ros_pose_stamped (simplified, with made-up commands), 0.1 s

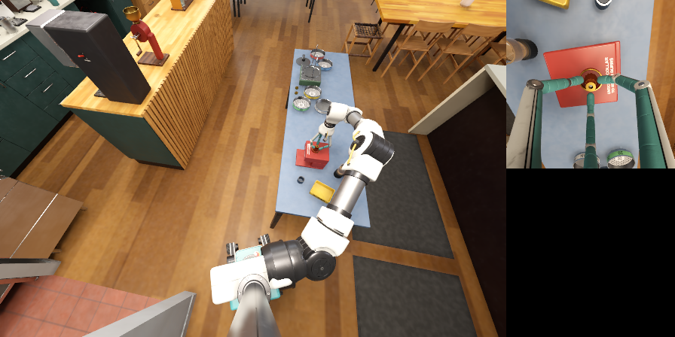R 598 -555 169, 0 0 -100, 87 49 0, 30, tips 0 -22 199, 18 10 199, -19 11 199. Base. Camera 60 -25 1087, 46 -10 -89, -21 -98 -1
pose: {position: {x: 0.5978, y: -0.5552, z: 0.1694}, orientation: {x: -0.504, y: -0.864, z: 0.001, w: 0.003}}
gripper: {position: 0.0304}
thumb: {thumb_x: 0.0000, thumb_y: -0.0217, thumb_z: 0.1991}
index: {index_x: 0.0183, index_y: 0.0102, index_z: 0.1988}
middle: {middle_x: -0.0192, middle_y: 0.0111, middle_z: 0.1994}
base: {forward: 0.0000, left: 0.0000, turn_left: 0.000}

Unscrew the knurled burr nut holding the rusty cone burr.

pose: {position: {x: 0.5977, y: -0.5551, z: 0.1695}, orientation: {x: -0.517, y: -0.856, z: 0.004, w: 0.002}}
gripper: {position: 0.0306}
thumb: {thumb_x: 0.0000, thumb_y: -0.0221, thumb_z: 0.1991}
index: {index_x: 0.0184, index_y: 0.0097, index_z: 0.1987}
middle: {middle_x: -0.0193, middle_y: 0.0111, middle_z: 0.1995}
base: {forward: 0.0001, left: 0.0002, turn_left: 0.000}
